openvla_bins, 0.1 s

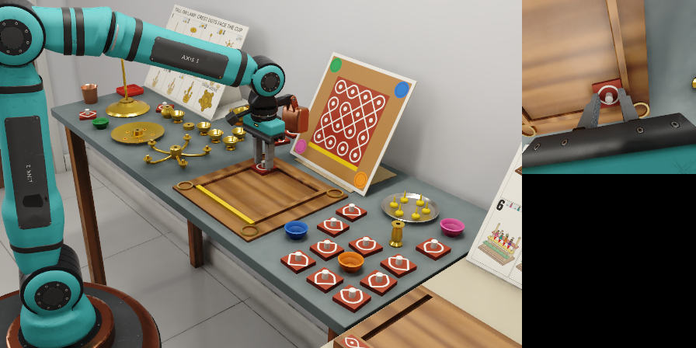R 7 -32 1505, 0 89 46, -63 -36 69, 32. Camera 703, 0 -89 -46

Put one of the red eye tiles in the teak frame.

128 125 126 128 124 126 75
